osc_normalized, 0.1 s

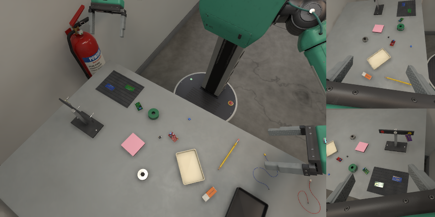R 558 -319 302, 65 37 -66, 46 -89 -4, 110. L 599 357 310, 32 -71 -63, -94 -14 -31, 110. Camera 874 206 768, -36 -28 -89, -62 78 0

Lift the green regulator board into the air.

[0.013, 0.047, -0.045, -0.019, 0.012, 0.042, -0.27, -0.001, -0.043, -0.028, -0.018, 0.013, -0.014, -0.27]
